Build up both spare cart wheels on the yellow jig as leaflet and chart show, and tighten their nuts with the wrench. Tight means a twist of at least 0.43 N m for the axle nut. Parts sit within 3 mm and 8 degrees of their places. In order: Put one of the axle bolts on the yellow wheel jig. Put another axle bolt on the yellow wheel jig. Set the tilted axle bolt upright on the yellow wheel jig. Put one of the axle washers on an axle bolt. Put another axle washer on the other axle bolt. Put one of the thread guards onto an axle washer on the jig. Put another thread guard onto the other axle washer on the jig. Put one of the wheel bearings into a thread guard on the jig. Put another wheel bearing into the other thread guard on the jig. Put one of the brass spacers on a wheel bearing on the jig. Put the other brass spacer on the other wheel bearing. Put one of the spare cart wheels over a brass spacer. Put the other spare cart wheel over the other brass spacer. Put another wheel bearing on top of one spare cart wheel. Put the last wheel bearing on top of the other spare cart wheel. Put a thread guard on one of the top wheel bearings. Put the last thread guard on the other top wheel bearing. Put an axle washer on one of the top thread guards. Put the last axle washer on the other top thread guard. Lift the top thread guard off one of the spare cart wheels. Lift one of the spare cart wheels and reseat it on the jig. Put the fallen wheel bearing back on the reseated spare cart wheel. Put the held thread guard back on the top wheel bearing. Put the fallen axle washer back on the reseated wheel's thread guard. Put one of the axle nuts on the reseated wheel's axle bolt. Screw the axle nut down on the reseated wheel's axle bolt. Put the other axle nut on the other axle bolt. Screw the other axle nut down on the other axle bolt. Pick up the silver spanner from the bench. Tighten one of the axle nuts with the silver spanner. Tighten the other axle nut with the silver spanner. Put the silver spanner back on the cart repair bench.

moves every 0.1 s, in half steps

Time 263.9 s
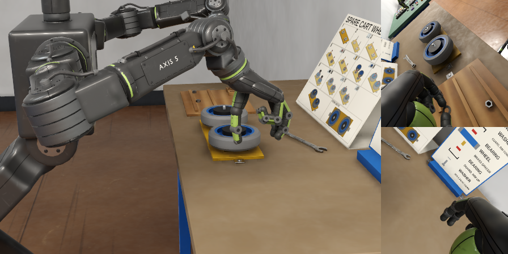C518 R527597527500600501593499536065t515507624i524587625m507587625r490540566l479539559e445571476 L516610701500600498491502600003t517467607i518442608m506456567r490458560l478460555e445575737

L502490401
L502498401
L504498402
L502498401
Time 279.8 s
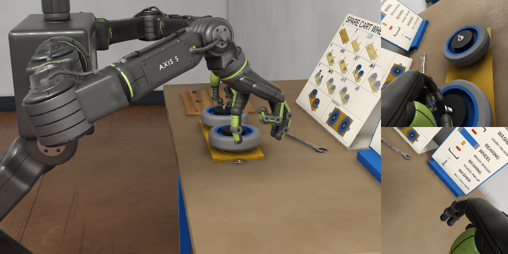C518 R528597527500600501593499536065t515507624i524587625m507587625r490540566l479539559e445571476 L518619642501600498438502578009t518470605i518436607m506457573r490460565l479461559e465577728

L497508500t500502501i500499501m500500501r500500501l500500501
L499502502t500497499i500504499m500500499r500500499l501500500
Lt500502501i500498501m500500501r500500501l500500501
Li500498501
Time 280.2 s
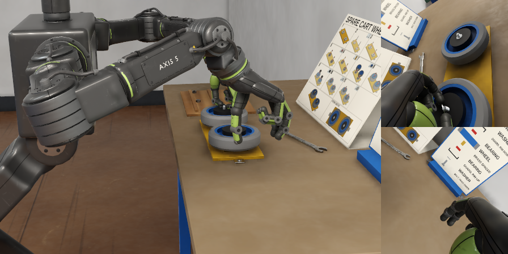C518 R528597527500600501593499536065t515507624i524587625m507587625r490540566l479539559e445571476 L518620642501600498438502578006t518468605i518438607m506457573r490460566l479461559e464577728

Lt500502501
Lt500496501i500504501
Li500505500
Li501505500
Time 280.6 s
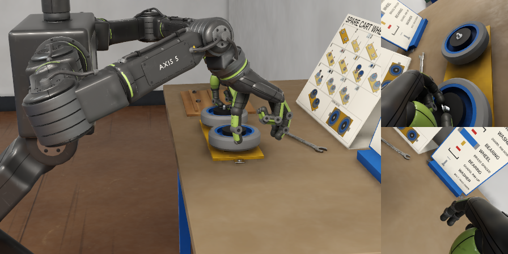C518 R528597527500600501593499536065t515507624i524587625m507587625r490540566l479539559e445571476 L518620642501600498438502578005t518467607i518438608m506457574r490460566l478461560e464577728

Lt500501499i500501499
Lt500500498i500503498m500500499r500500498l501500499
Lt500499498i500503498m500500497r500500497l501500497
Lt500498499r500500497
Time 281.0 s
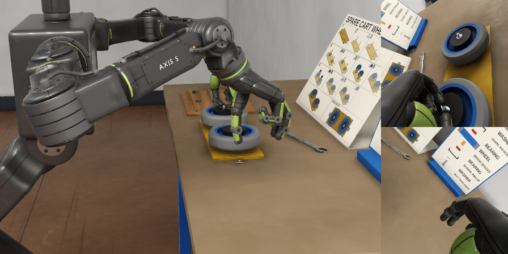C518 R528597527500600501593499536065t515507624i524587625m507587625r490540566l479539559e445571476 L518620642501600498438502578004t518468606i518440607m506457573r490460565l479461558e464577728

Lt500497500m500500497r500500497l500500497
Li500503500m500500497r500500497
Li500502500m500500497r500500497l500499498
Li500502500m500500497r500499498l500499498
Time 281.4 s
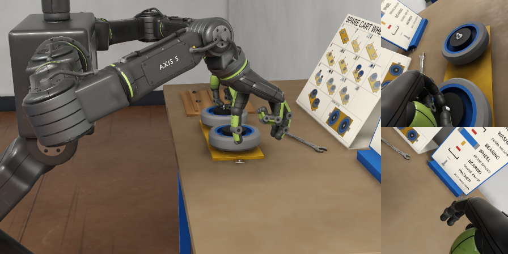C518 R528597527500600501593499536065t515507624i524587625m507587625r490540566l479539559e445571476 L518620642501600498438502578000t518465606i519443607m507457569r490460561l479460555e464577728

Lt500499499i500502499
Lt500498499m500499498r500499499
Li500502500
Lt500501500i500499500m500500501r500499500l501500501
Lt500505501i499494501m500501505r500500502l500500502
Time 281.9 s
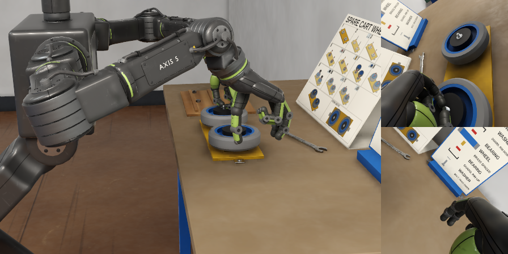C518 R528597527500600501593499536065t515507624i524587625m507587625r490540566l479539559e445571476 L518620642501600498438502578000t518464605i519444607m507456566r490459560l479460554e464577728

Lt500508501i499490501m500500505r500502504
Lt500508502m500499504l501502503
Lt499505501i499495500m500500504r500501503l501502503
Lt500502500
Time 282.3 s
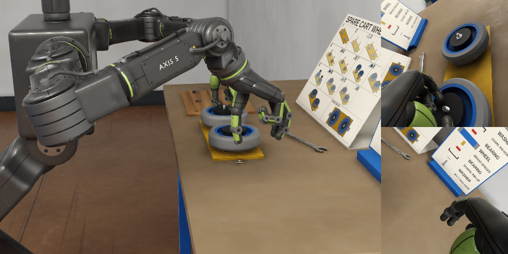C518 R528597527500600501593499536065t515507624i524587625m507587625r490540566l479539559e445571476 L518620642501600498438502578013t517473607i517434608m507456573r490461564l479461557e464577728

Lr500500502
Lr500499501l500499501
Lr500499501
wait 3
L499486502
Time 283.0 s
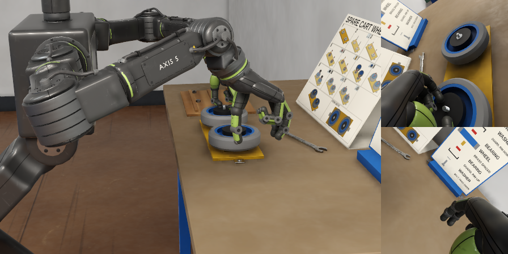C518 R528597527500600501593499536065t515507624i524587625m507587625r490540566l479539559e445571476 L518620642501600498438502578013t518473606i517433608m507457574r490460566l479461559e464577728

L497472500500498500500
L497474500500492500500
L494484501498484499500
L494490501498480499500
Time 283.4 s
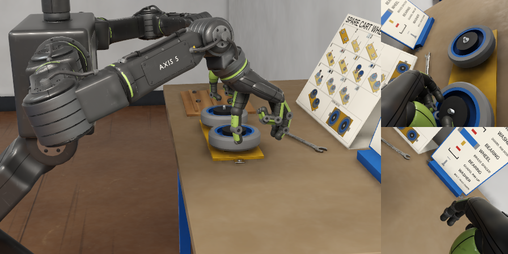C518 R528597527500600501593499536065t515507624i524587625m507587625r490540566l479539559e445571476 L518616642501600498432502573013t518473606i517433608m507457574r490460566l479461559e464575728

L494490501500478500500
L494490501500478500500
L494492501500480500500
L496492502500480500500
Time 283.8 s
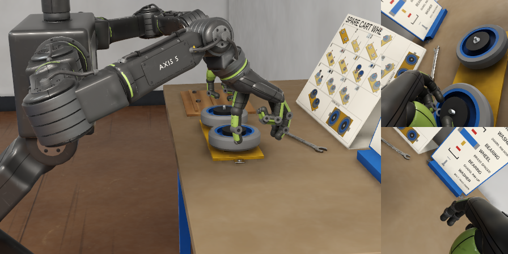C518 R528597527500600501593499536065t515507624i524587625m507587625r490540566l479539559e445571476 L517614642501600498421502561013t518473606i517433608m507457574r490460566l479461559e465574727

L494490501500480500500
L494490501500478500500
L494492501500478500500e508486493
L494492501500480500500
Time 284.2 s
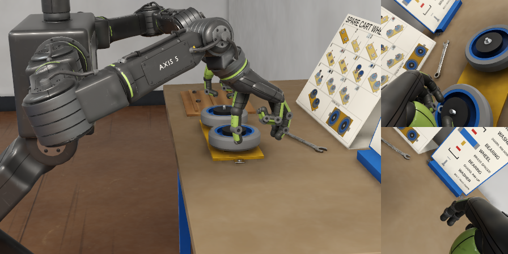C518 R528597527500600501593499536065t515507624i524587625m507587625r490540566l479539559e445571476 L516613642502600498412502547013t518473606i517433608m507457574r490460566l479461559e466573726

L494490501500480500500
L494490501500480500500
L494490501500478500500
L496492502500480500500
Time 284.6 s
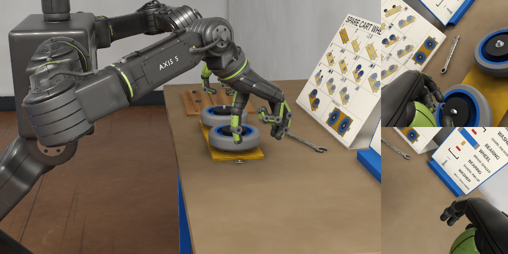C518 R528597527500600501593499536065t515507624i524587625m507587625r490540566l479539559e445571476 L515611642502600499405502532013t518473606i517433608m507457574r490460566l479461559e468571725

L496492502500484500500
L497494500500490500500
hold
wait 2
Lt501500501i500498501
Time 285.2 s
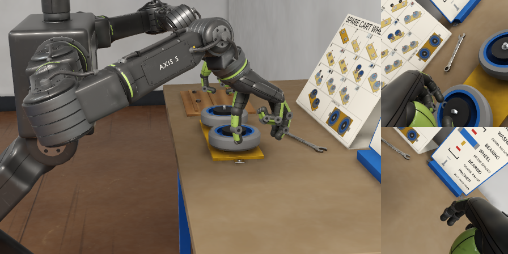C518 R528597527500600501593499536065t515507624i524587625m507587625r490540566l479539559e445571476 L515610642502600499404502527013t518473606i517433608m507457574r490460566l479461559e470570723

Lt520489503i499485508m499500511r500501504l500500501
Lt540471497i500459509m497480540r499496528l500501512
Lt545453484i505439495m497430548r495459552l494486536
Lt527445471i509445482m499398517r489407533l484445540
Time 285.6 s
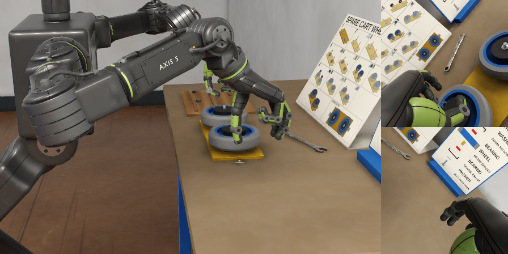C518 R528597527500600501593499536065t515507624i524587625m507587625r490540566l479539559e445571476 L515610642502600499404502527020t558447605i517390617m504433618r489453599l479461576e470570723

Lt498449469i508471485m501418489r490404500l480420513
Lt488469480i505490492r499444483l486438491
Lt492489492i502499499m500492493r503487491l496474486
Lt499505504i496516514m499515510r503504503l500496496
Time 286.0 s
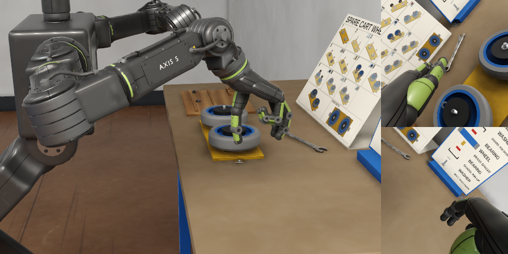C518 R528597527500600501593499536065t515507624i524587625m507587625r490540566l479539559e445571476 L515610642502600499404502527026t559398574i526361601m504352608r482362604l459383591e470570723

Lt497520512i491547526m499558518r502534516l502514509
Lt485533514i493576523m501593490r505580502l510552511
Lt472541505i497571508m503580457r506586467l517573484
Lt470537495i499541499m502541454r505556451l514557461
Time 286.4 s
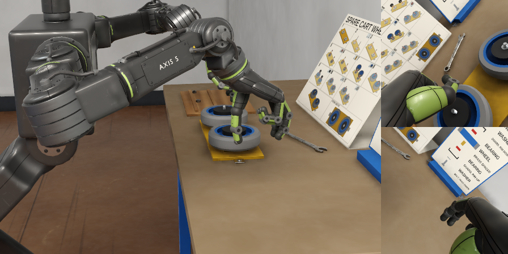C518 R528597527500600501593499536065t515507624i524587625m507587625r490540566l479539559e445571476 L515610642502600499404502527000t544430588i517433629m505447602r488443606l466439599e470570723

Lt478525493i500518496m501509476l512523464
Lt489511496m500502493
Lt497503498m500500495r500501493l501501494
L499498502500502500500t498503498i500502499r500500495l500500496
